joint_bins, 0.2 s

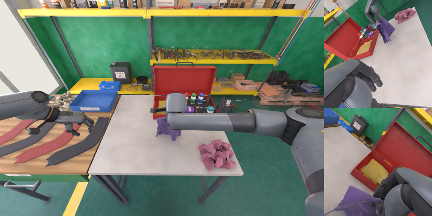R joints 69 50 -80 114 39 -75 88, 582 -37 983, 1 0 -100, 100 -1 1, 0, tips 17 40 121, 24 55 124, 6 55 124, -14 43 57. L joints 84 102 -102 107 137 -43 -62, 497 385 978, 0 0 -100, -54 84 0, 36, tips 16 -21 123, 26 -73 124, 6 -73 125, -13 -40 67. Torso joints 700. Base. Head 0 42. Camera 134 0 1461, 74 0 -67, 0 -100 0

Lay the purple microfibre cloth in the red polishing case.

128 127 128 125 129 129 127 0 128 128 128 128 128 128 128 128 128 128 128 128 128 125 128 125 129 128 128 95 128 128 128 128 128 128 128 128 128 128 128 128 128 132 128 128 128 128
